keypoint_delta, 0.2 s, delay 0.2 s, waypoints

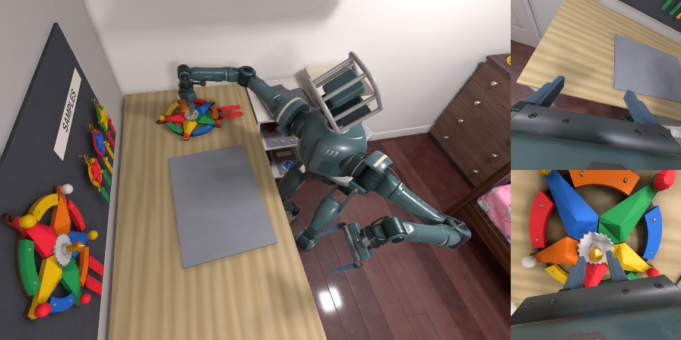R -296 997 1137, 0 100 1, 57 0 -82, 38. L 283 864 314, -76 64 -10, -23 -12 96, 110. Base. Camera 1077, 4 81 59, 100 -5 0

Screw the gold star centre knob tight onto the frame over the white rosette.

R523430489478500534523500468 L500499499501502502500503502 B500500500
